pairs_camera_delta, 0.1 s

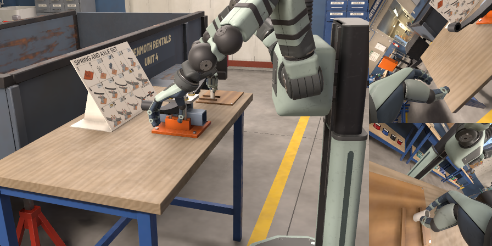R 125 -147 1982, 5 95 31, 41 26 -87, 6, tips 13 26 104, 13 52 105, 5 36 61, -8 34 54. L -37 -3 1165, 3 94 34, 94 9 -33, 40, tips 37 -22 103, 17 -75 105, 6 -75 107, -11 -74 102. Base. Camera 1388, -3 -94 -34

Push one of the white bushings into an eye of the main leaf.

R: position x=+0 y=+0 z=+0 grip=-6 thumb thumb_x=+1 thumb_y=+11 thumb_z=-3 index index_x=+2 index_y=-11 index_z=-4 middle middle_x=+0 middle_y=+0 middle_z=-3 ring ring_x=+0 ring_y=+0 ring_z=-1 | L: position x=+0 y=+0 z=+0 grip=-1 thumb thumb_x=+0 thumb_y=+0 thumb_z=+0 index index_x=+0 index_y=+1 index_z=+0 middle middle_x=+0 middle_y=+1 middle_z=+0 ring ring_x=+0 ring_y=-1 ring_z=+0 | base forward=+0 left=+0 turn_left=+0.0
